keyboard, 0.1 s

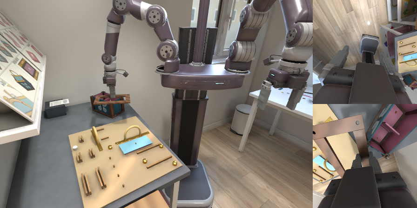R -260 407 919, -1 100 0, -18 0 98, 25. L 417 254 501, 0 100 0, -100 0 -1, 94. Base. Camera 578, 1 45 89, 100 -1 0

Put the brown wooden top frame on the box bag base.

R> a9 r6 w25 e8 x25
